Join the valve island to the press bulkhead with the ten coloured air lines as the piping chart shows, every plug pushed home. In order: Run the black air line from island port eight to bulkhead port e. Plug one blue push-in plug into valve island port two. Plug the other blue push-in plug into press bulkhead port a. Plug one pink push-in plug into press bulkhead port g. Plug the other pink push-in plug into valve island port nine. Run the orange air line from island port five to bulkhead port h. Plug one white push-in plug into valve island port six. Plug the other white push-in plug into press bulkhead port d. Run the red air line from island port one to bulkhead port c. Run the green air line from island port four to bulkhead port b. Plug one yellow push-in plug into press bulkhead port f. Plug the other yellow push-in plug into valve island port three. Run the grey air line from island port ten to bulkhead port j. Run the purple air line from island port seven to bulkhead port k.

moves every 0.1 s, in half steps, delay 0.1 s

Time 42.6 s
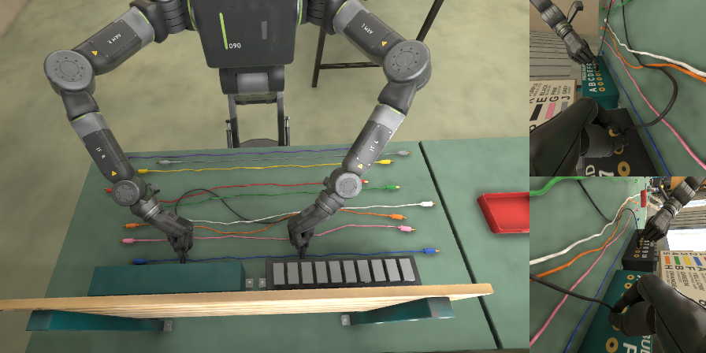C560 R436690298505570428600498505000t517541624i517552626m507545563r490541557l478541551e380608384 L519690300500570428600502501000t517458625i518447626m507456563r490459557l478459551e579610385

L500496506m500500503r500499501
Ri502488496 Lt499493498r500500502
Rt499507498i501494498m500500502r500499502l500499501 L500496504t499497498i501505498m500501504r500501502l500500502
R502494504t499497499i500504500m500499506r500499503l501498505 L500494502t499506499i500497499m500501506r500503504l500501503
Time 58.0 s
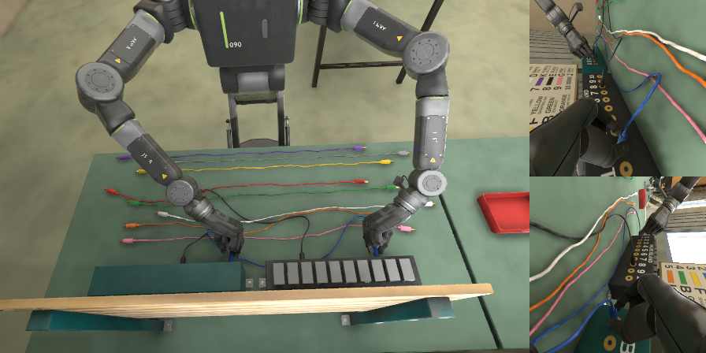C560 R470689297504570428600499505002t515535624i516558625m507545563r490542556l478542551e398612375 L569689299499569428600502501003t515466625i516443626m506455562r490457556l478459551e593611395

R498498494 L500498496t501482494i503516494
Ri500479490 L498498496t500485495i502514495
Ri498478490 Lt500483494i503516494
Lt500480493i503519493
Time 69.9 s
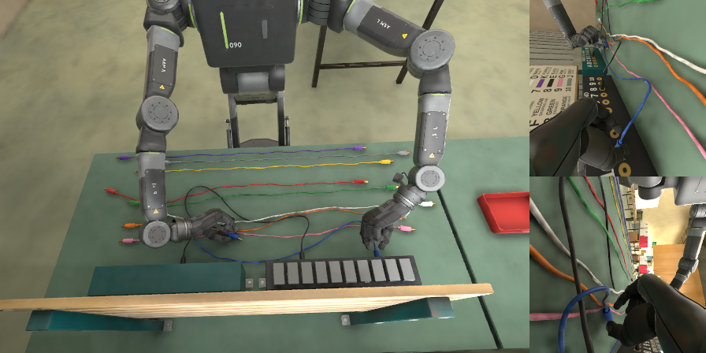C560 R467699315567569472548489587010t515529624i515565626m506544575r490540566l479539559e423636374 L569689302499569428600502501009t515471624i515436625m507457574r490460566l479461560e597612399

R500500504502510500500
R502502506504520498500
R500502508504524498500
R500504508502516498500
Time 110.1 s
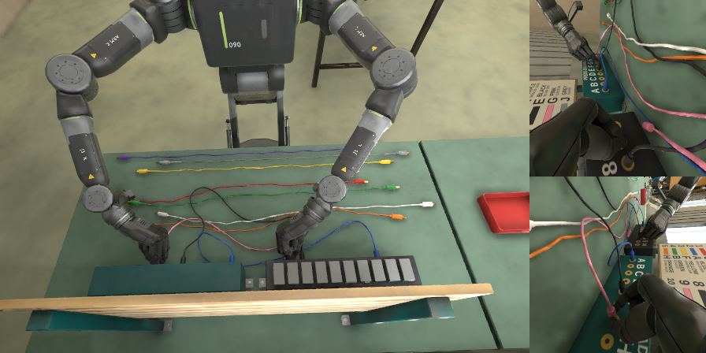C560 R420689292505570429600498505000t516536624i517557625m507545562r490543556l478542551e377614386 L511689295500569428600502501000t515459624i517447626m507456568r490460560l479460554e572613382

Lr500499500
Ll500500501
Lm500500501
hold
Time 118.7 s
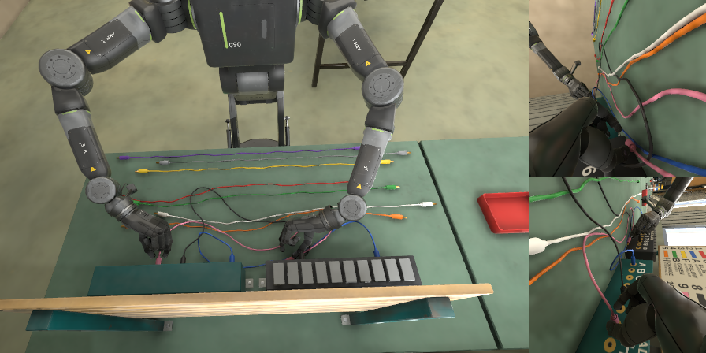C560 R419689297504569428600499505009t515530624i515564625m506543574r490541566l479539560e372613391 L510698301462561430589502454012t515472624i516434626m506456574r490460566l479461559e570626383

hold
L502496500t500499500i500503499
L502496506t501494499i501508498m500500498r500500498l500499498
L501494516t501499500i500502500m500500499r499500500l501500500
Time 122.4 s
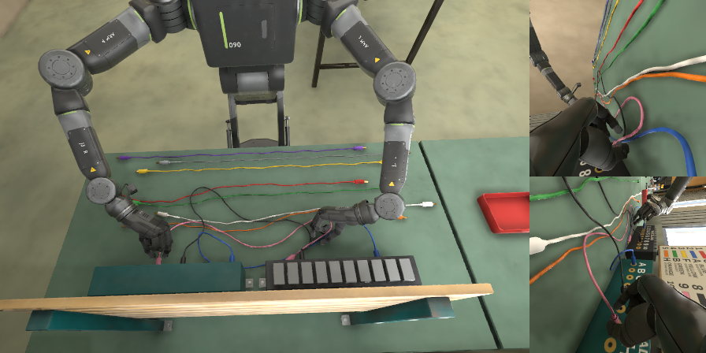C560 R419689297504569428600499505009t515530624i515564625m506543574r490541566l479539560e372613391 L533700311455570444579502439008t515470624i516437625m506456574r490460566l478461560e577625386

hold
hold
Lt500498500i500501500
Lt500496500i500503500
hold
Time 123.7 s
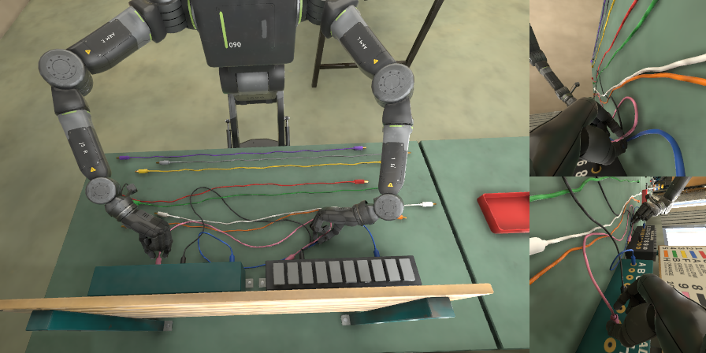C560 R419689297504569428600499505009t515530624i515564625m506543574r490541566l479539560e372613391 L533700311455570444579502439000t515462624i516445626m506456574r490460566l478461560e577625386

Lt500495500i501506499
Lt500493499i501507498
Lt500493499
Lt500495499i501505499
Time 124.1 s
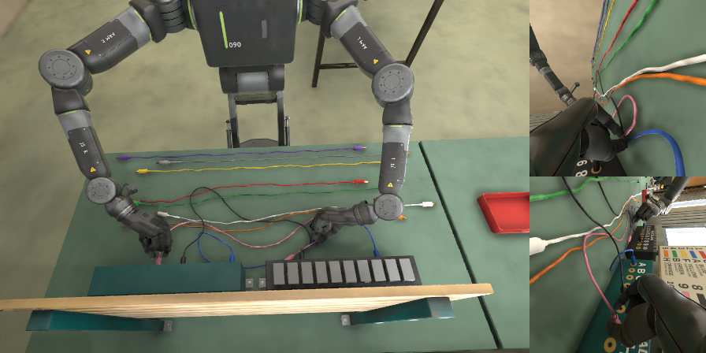C560 R419689297504569428600499505009t515530624i515564625m506543574r490541566l479539560e372613391 L533700311455570444579502439000t515461625i517446626m506456574r490460566l478461560e577625386

Lt500491497i501509497m500500499r500500499l501500499
Lt501487495i502514495m500500497r500500497l501500497
Lt501484494i502515494
Lt500483495i502514495m500500497r500500497
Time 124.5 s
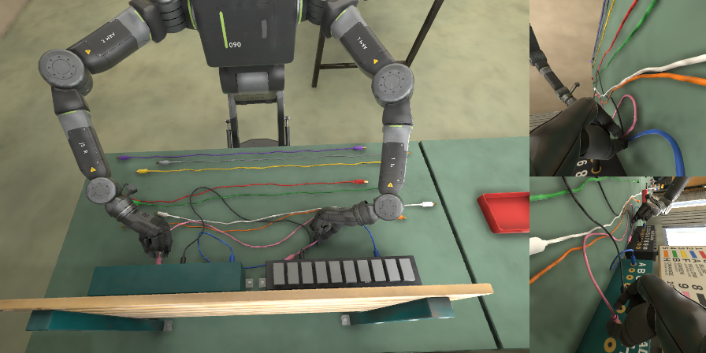C560 R419689297504569428600499505009t515530624i515564625m506543574r490541566l479539560e372613391 L533700311455570444579502439000t516461625i517449625m506456573r490460565l479461559e577625386

Lt501482495m500500497r500500497l501499497
Lm500500497
Lm500500497r500500497
Li503515494m500500497r500499497l500500498
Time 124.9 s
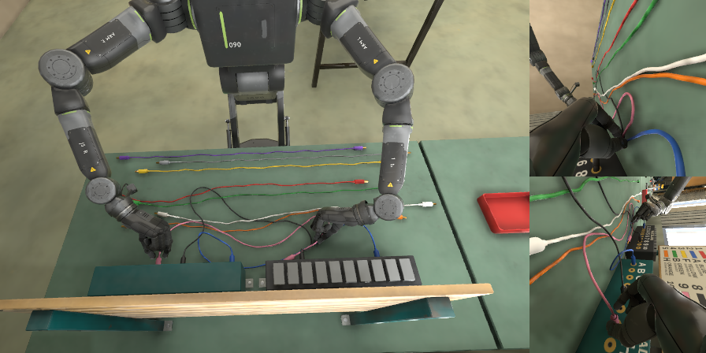C560 R419689297504569428600499505009t515530624i515564625m506543574r490541566l479539560e372613391 L533700311455570444579502439000t515460626i516448626m506456569r490460561l479460555e577625386

Lm500500497l500500498
Lm500500497r500499497l500500498
Lm500500497l500499498
Lm500499498r500499498
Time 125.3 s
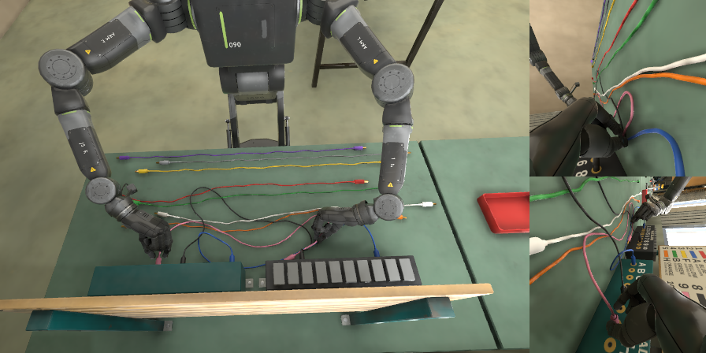C560 R419689297504569428600499505009t515530624i515564625m506543574r490541566l479539560e372613391 L533700311455570444579502439000t517459626i520447626m506456565r490459558l479460553e577625386

hold
L500494502m500499499r499498499l500499499
L498488504
L494480504
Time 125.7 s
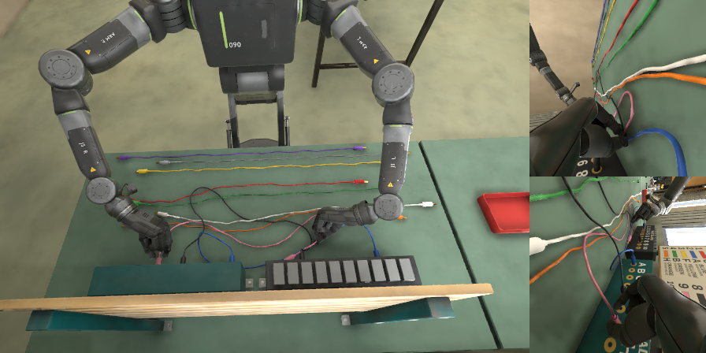C560 R419689297504569428600499505009t515530624i515564625m506543574r490541566l479539560e372613391 L532699311455570444579502439000t517459626i520447626m506455563r490458556l478458551e577624386

L488472504500498500500
L482464505500494500500
L476458507500490500500
L474460507500488502500
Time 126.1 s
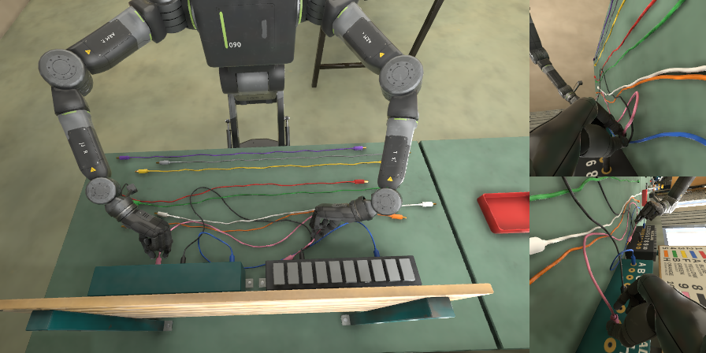C560 R419689297504569428600499505009t515530624i515564625m506543574r490541566l479539560e372613391 L529693312458570442582502442000t517459626i520447626m506455563r490457556l478458551e582618387

L480470507500490502500
L488480506
L494490504498498500500
hold
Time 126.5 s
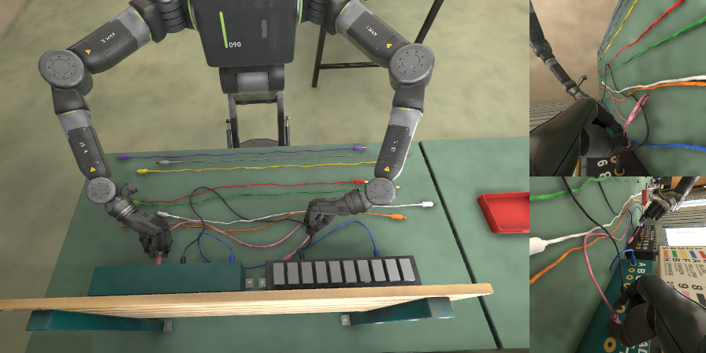C560 R419689297504569428600499505009t515530624i515564625m506543574r490541566l479539560e372613391 L526689312460569440584502446000t517459626i520447626m506455563r490457556l478458551e584614389

hold
hold
hold
hold
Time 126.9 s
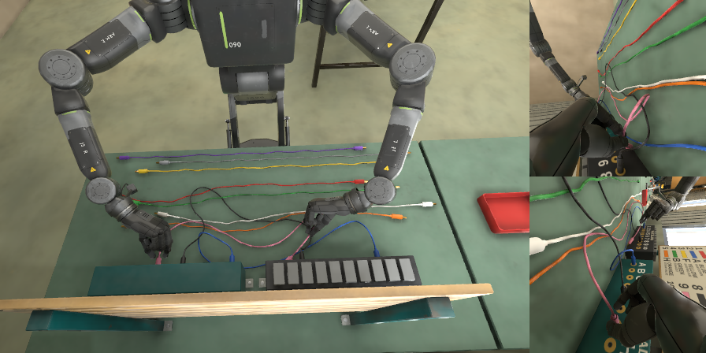C560 R419689297504569428600499505009t515530624i515564625m506543574r490541566l479539560e372613391 L526689312460569440584502446000t517459626i520447626m506455563r490457556l478458551e584614389

L498492504500498500500
L496484506
L490474510500494500500
L486468514500492500500
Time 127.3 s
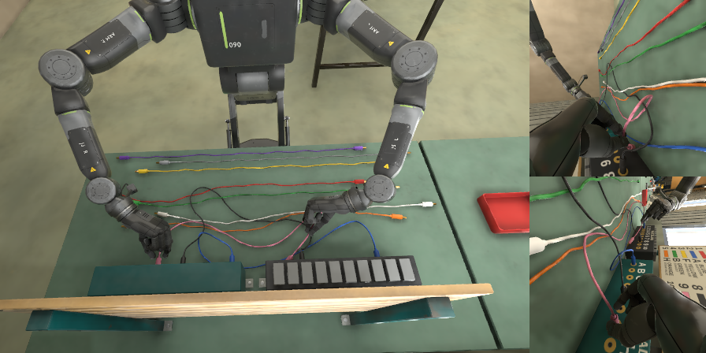C560 R419689297504569428600499505009t515530624i515564625m506543574r490541566l479539560e372613391 L525687313461569439585502447000t517459626i520447626m506455563r490457556l478458551e585613389

L477460519500488500500
L475460525500486500500
L471466531500484500500
L469474533500484500500
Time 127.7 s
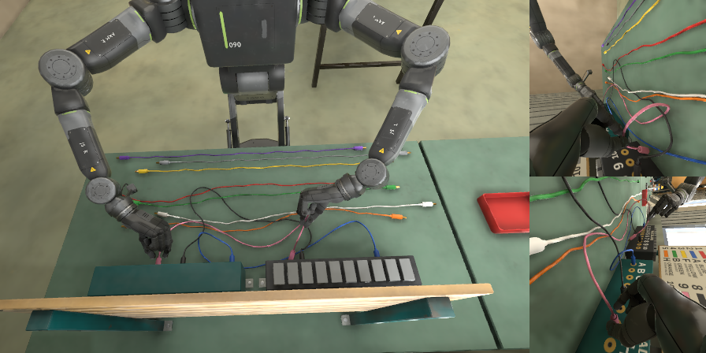C560 R419689297504569428600499505009t515530624i515564625m506543574r490541566l479539560e372613391 L520680317467569436589502455000t517459626i520447626m506455563r490457556l478458551e589606392

L465480537500482500500
L467484539500480500500
L469486537500482502500
L475488533500486502500
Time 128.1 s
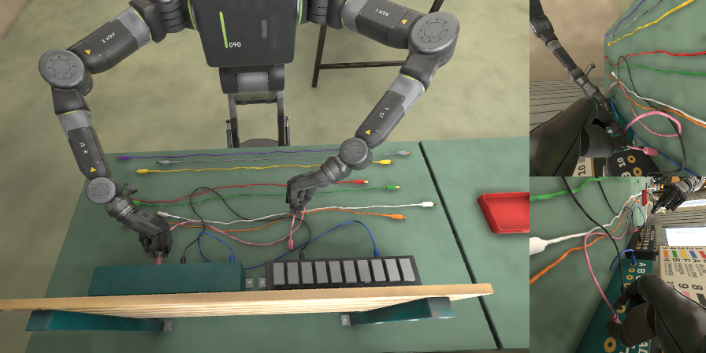C560 R419689297504569428600499505009t515530624i515564625m506543574r490541566l479539560e372613391 L514676324476569432595502468000t517459626i520447626m506455563r490457556l478458551e592601395

L481490525500490500500
L487494516500492500500
L494496508
hold
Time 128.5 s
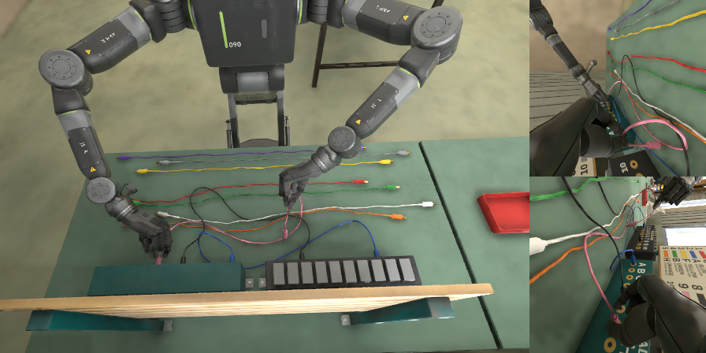C560 R419689297504569428600499505009t515530624i515564625m506543574r490541566l479539560e372613391 L510675328481569431597502475000t517459626i520447626m506455563r490457556l478458551e592598396

hold
hold
L500502508500502500500
L498508514
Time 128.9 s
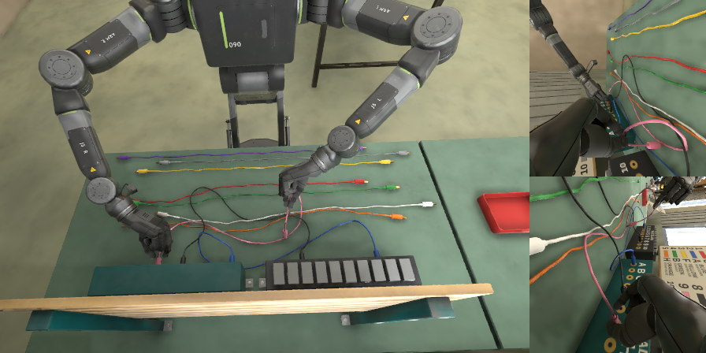C560 R419689297504569428600499505009t515530624i515564625m506543574r490541566l479539560e372613391 L510675328480569431597502475000t517459626i520447626m506455563r490457556l478458551e593598396

L493518522500504500500
L493526528500506500500
L495534532500506500500
L499536534500506500500
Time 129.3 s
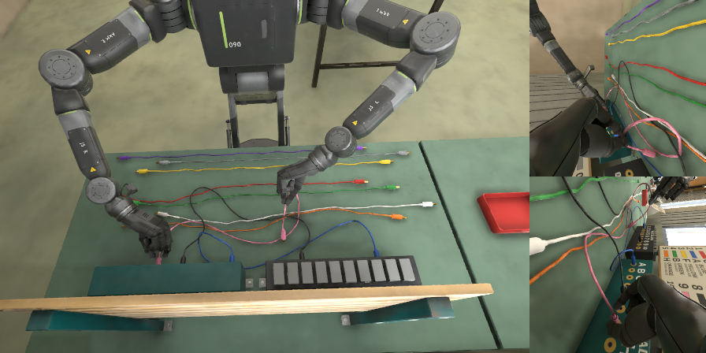C560 R419689297504569428600499505009t515530624i515564625m506543574r490541566l479539560e372613391 L509679333478569431596502472000t517459626i520447626m506455563r490457556l478458551e593601396

L501538532
L505540530
L507540526
L507538522
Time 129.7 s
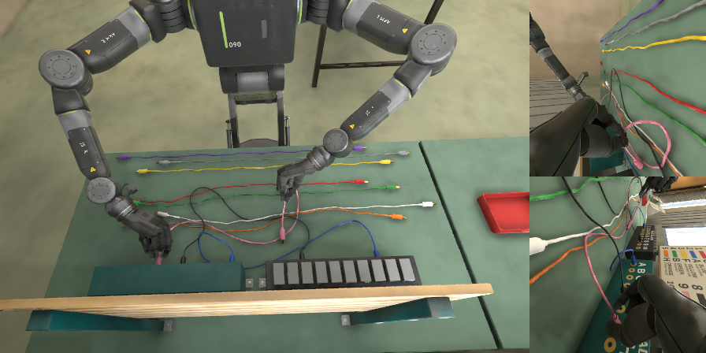C560 R419689297504569428600499505009t515530624i515564625m506543574r490541566l479539560e372613391 L509688339477570432595502470000t517459626i520447626m506455563r490457556l478458551e596609398

L505536518
L505536516
L506532514
L506528510
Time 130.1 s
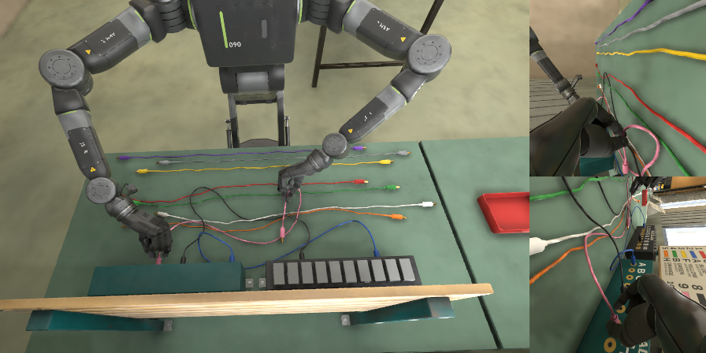C560 R419689297504569428600499505009t515530624i515564625m506543574r490541566l479539560e372613391 L510696342477570432595502470000t517459626i520447626m506455563r490457556l478458551e597616400

L504522508
L502514506
L502506506
hold
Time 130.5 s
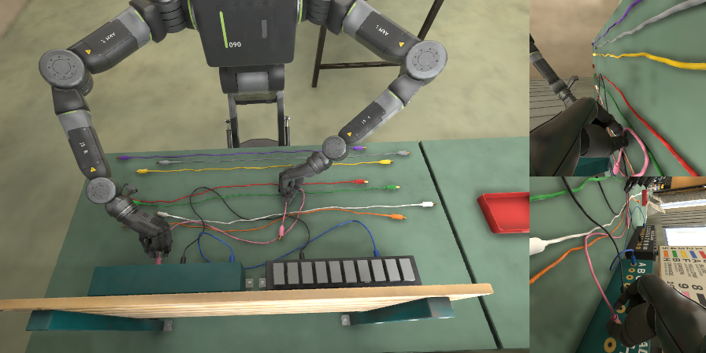C560 R419689297504569428600499505009t515530624i515564625m506543574r490541566l479539560e372613391 L510700343477570432595502470000t517459626i520447626m506455563r490457556l478458551e598621401

Lt499486495i499514494
Lt498490497i498511496l500500501
Lt499491497i499510497m500501502r500500502l501501502
Lm500501503r500501502
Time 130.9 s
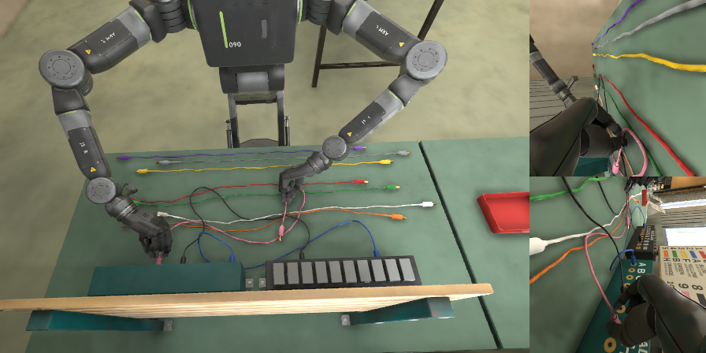C560 R419689297504569428600499505009t515530624i515564625m506543574r490541566l479539560e372613390 L511701344477570432595502470000t515460626i516447626m506455563r490457556l478458551e598621402

Lr500501502l501501502
Lm500500502
Lt500490497i501508497r500500501
Lt500496498i500502499m500500503r500500502l500500502
Lt500505499i499493500m500500506r501503504
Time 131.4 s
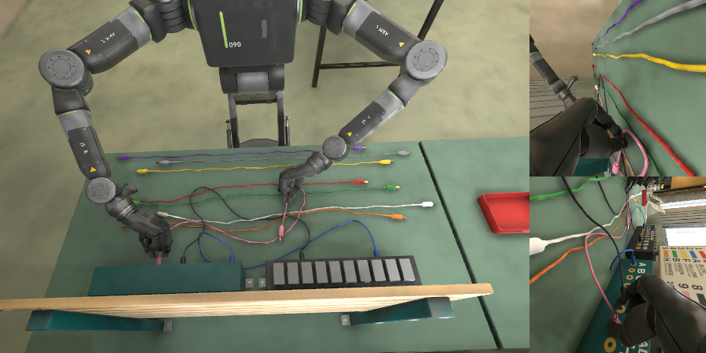C560 R419689297504569428600499505009t515530624i515564625m506543574r490541566l479539560e372613390 L511701344477570432595502470000t515461626i517448626m506456566r490458559l478459553e598621402

Lt500508498i498485501m500501507r500501506l501501505
Lt500508499i498487499
Lt500506499i499492499m500500502r500499503l501501503
Li500499499m500500501r500500502l500500502
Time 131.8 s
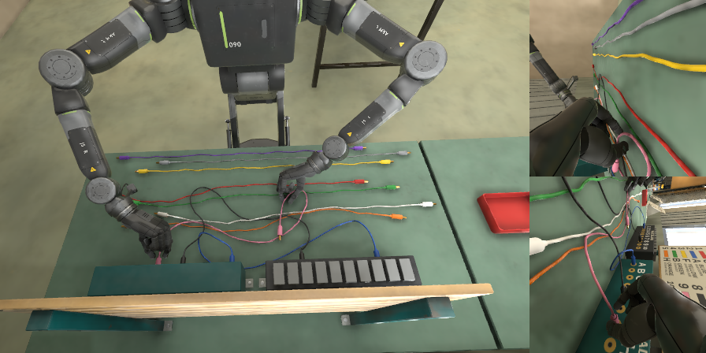C560 R419689297504569428600499505009t515530624i515564625m506543574r490541566l479539560e372613390 L511701344477570432595502470006t515468624i516437626m506457573r490460564l479460558e598621402

Ll500501501
hold
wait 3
L500496500
L500494500
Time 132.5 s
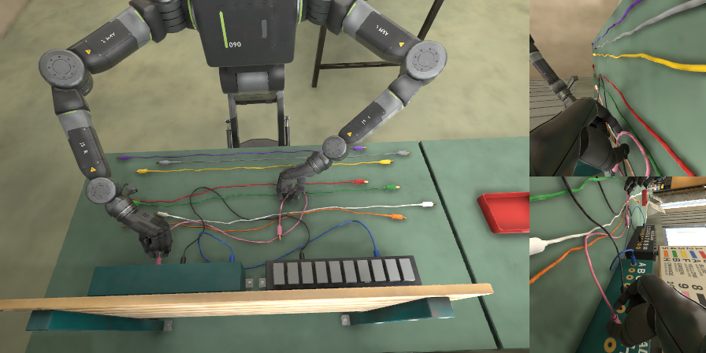C560 R419689297504569428600499505009t515530624i515564625m506543574r490541566l479539560e372613390 L511700344477570432595502470009t515471624i516436625m506457574r490460566l479461559e598621402

L500486498
L498474496
L496468488
L493472474
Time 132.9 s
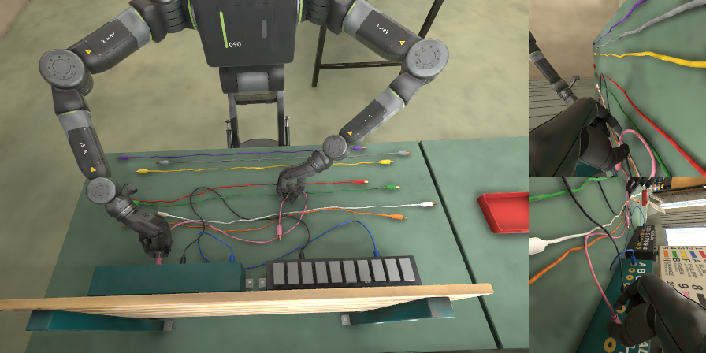C560 R419689297504569428600499505009t515530624i515564625m506543574r490541566l479539560e372613390 L510698343477570432595502470009t515471624i516436625m506457574r490460566l479461559e598619401

L491480460
L488486448
L488490446
L491494458
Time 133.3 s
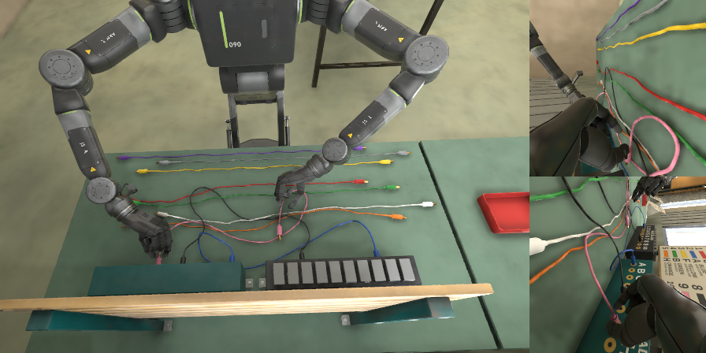C560 R419689297504569428600499504009t515530624i515564625m506543574r490541566l479539560e372613390 L508694335477570432595502470009t515471624i516436625m506457574r490460566l479461559e594615396

L495496472
L498496488
hold
hold
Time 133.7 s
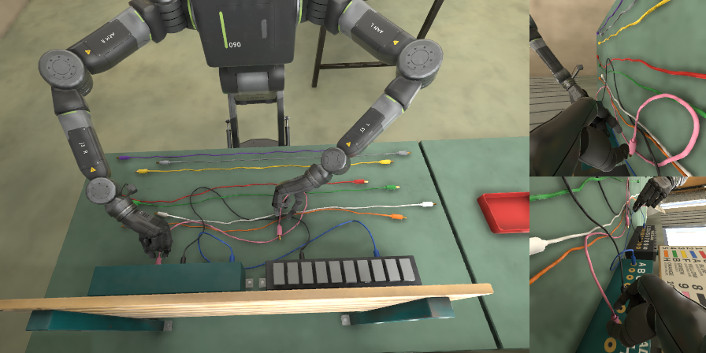C560 R419689297504569428600499505009t515530624i515564625m506543574r490541566l479539560e372613391 L507693328477570432595502470009t515471624i516436625m506457574r490460566l479461559e590615393

hold
L494502492496488500500i500499500
L489506482492476500500
L485508479490470502500
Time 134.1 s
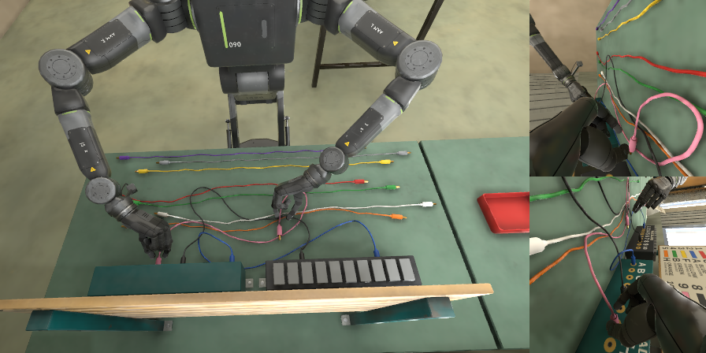C560 R419689297504569428600499504009t515530624i515564625m506543574r490541566l479539560e372613391 L506694326481569430597502475009t515471624i516436625m506457574r490460566l479461559e590616393

L487506478490470502500
L487506478490470502500i499500500
L489506478492472502500
L492516486494482500500
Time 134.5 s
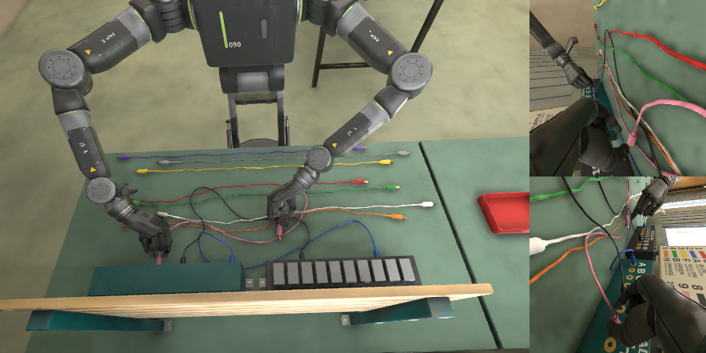C560 R419689297504569428600499505009t515530624i515564625m506543574r490541566l479539560e372613391 L504695321496564423600502497009t515471624i515436625m506457574r490460566l479461559e587623392

L498524492
L502524496
L502516500
L502508502
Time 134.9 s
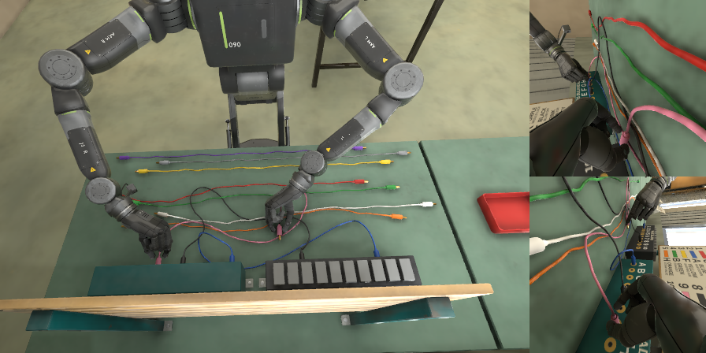C560 R419689297504569428600499505009t515530624i515564625m506543574r490541566l479539560e372613391 L504700319501562422600501502009t515471624i515436625m506457574r490460566l479461559e585630392

hold
L502500502
hold
Lt500497501i500503501
hold
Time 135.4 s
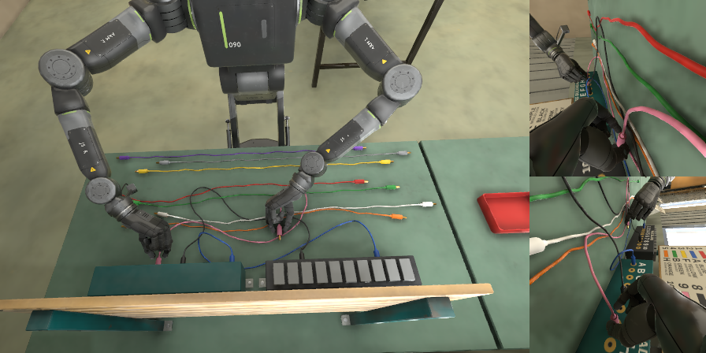C560 R419689297504569428600499505009t515530624i515564625m506543574r490541566l479539560e372613391 L504701319501562422600501502009t515470624i515436625m506457574r490460566l479461559e585631393

Lt500496500i501505500
L500498502t500495500i501507500
Lt500495500i501507500
Lt500499499i500502499
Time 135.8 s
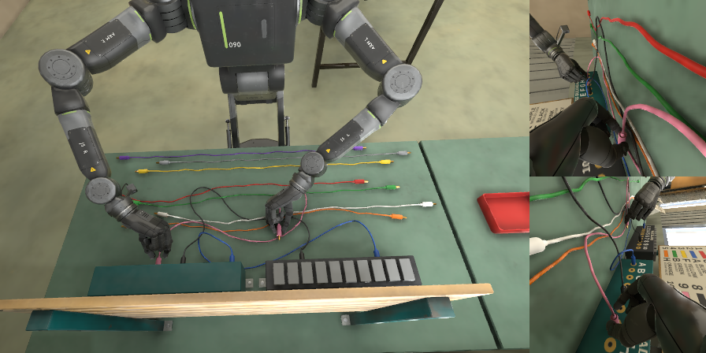C560 R419689297504569428600499505009t515530624i515564625m506543574r490541566l479539560e372613391 L504701319501562422600501502003t515467625i516440626m506457574r490460566l479461559e585631393

Lt500493498i501508497m500500499r500500499
Lt501486495i502513494m500500497r500500497l501500498
Lt502482493i503517493
Lt502483494m500500497r500500497l501500497
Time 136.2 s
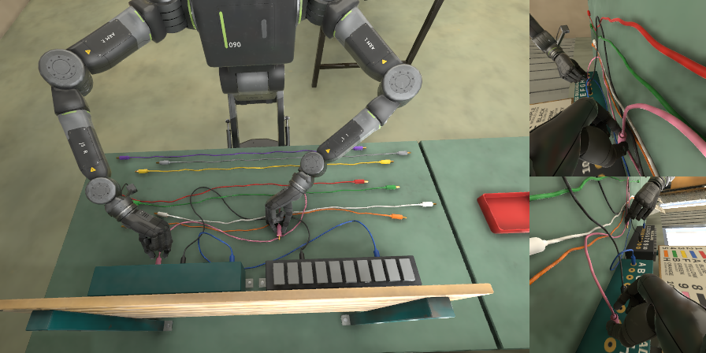C560 R419689297504569428600499505009t515530624i515564625m506543574r490541566l479539560e372613391 L503701319501562422600501502001t515466624i516442625m506456572r490460564l479461558e584631393

Lt502483494i503517494m500500497r500500497l501500497
Lm500500497r500500497
Lm500500497r500500497l500500498
Lm500500497r500500497l500500498
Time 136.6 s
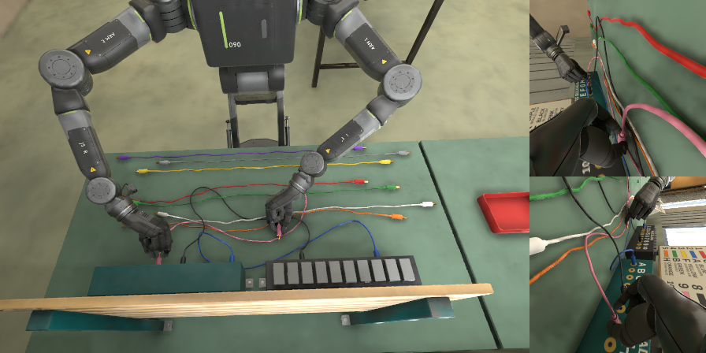C560 R419689297504569428600499505009t515530624i515564625m506543574r490541566l479539560e372613391 L503701319501562422600501502001t515465624i516442626m506456568r490460561l479461555e584631393

hold
Lm500500497r500499497l500499498
hold
Lt502480493i503520492m500500497
L502492502t503477491i504523490m500499498r499499499l500499499
L500486500t503476491
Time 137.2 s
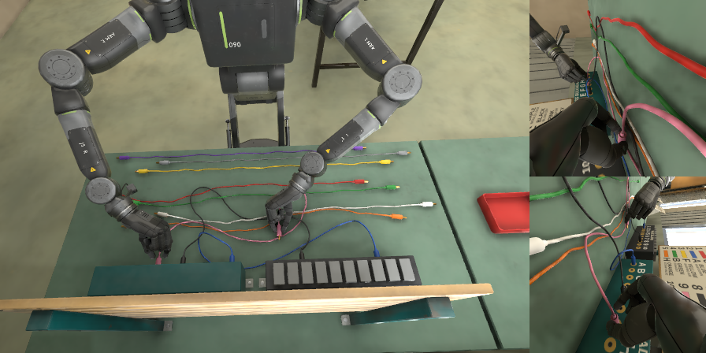C560 R419689297504569428600499505009t515530624i515564625m506543574r490541566l479539560e372613391 L503701319501562422600501502001t515465624i516443626m507456564r490459557l479460552e584631393

L500476496m500499499r500499499l500499499
L500464494i504523489r500498499l500499499
L502448488502500500500
L507438480506500500500
